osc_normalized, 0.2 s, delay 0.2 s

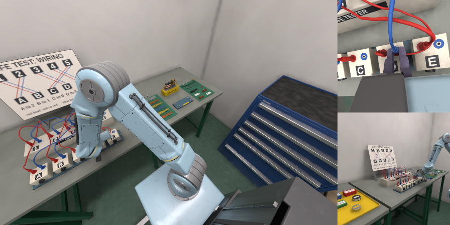R 506 278 919, 72 0 -69, -1 -100 -1, 11. Base. Camera 3 137 1498, 54 -40 -74, -60 -80 0

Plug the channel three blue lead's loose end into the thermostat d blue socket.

[0.000, 0.000, -0.019, 0.000, 0.000, 0.000, 1.00, 0.000, 0.000, 0.000]
